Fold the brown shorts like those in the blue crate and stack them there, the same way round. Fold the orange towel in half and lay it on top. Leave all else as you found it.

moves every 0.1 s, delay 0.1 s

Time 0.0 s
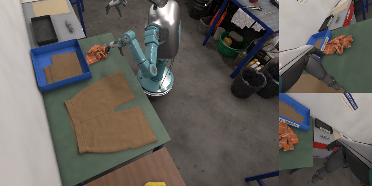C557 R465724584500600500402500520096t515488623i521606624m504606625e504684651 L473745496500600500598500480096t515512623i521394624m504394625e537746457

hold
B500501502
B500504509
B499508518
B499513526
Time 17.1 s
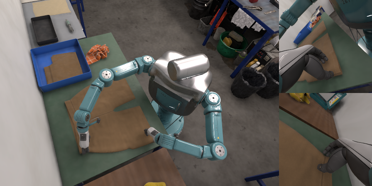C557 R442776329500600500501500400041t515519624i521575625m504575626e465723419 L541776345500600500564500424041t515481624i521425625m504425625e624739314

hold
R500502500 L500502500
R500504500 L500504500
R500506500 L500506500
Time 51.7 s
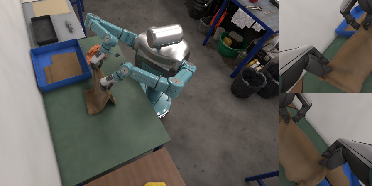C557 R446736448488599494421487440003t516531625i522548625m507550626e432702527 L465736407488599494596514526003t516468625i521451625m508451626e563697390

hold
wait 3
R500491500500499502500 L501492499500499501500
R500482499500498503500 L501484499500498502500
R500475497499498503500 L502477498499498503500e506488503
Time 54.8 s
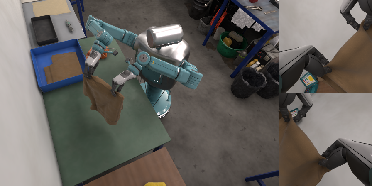C557 R447691398471587459469451419003t517532625i522549625m507550625e441687500 L483691372472587459563549560003t515468624i521451625m509450626e583679393

hold
hold
hold
B500496493
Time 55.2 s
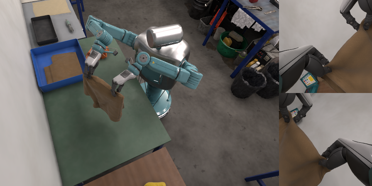C557 R447691398471587459469451419003t517532625i522549625m507550625e440687500 L483691372472587459563549560003t515468624i521451625m509450626e583679393

B499488481
B497477466
B495468453
L499499503 B494461442
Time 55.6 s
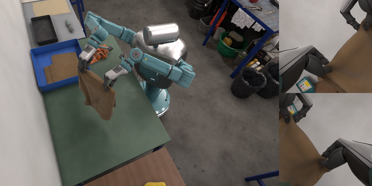C557 R434691411468587462463451421003t517532625i522549625m507550626e436687510 L469691383468587461567549555003t515468624i521451625m509450626e573679396

R499499502 B493456435
B493453430
B492452428
B492453429
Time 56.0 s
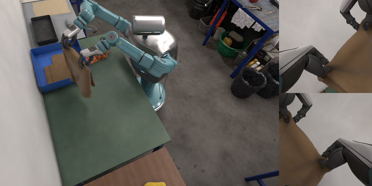C557 R403691455461587468448451430003t516532625i522549625m507550626e426688550 L431691421462587468577549540003t515468624i521450625m508450626e538679411

B493456434
B494462442
B496469453
B497477466
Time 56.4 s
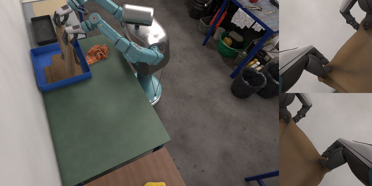C557 R383691502456587476435451442003t516532625i522549625m507550626e424688592 L404691463456587476584549525003t516468624i521450625m508450626e505679434

B498486480
B499495492
hold
hold
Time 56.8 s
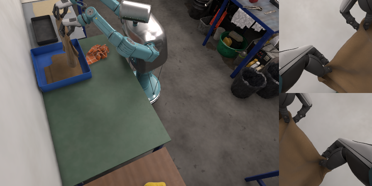C557 R379691516455587479432451445003t516532625i522549625m507550626e426688607 L399691475455587478585549520003t516468624i521450625m508450626e495679443

hold
hold
hold
hold
